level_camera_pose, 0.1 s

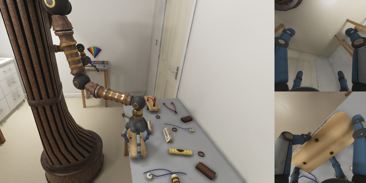R 34 704 700, 0 100 1, 99 0 15, 89, tips 0 -52 179, 127 0 172, 1 56 179, -127 0 171. L -515 567 1579, 13 94 32, -99 8 15, 195, tips 0 110 179, 110 0 179, 0 -110 179, -110 0 179. Base. Camera 757, 3 45 89, 100 -6 0
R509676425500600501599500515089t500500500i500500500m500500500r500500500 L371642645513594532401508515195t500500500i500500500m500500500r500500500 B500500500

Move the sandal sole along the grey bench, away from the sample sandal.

R507678420500600500599500514074t500516495i496500503m499475493r507500504
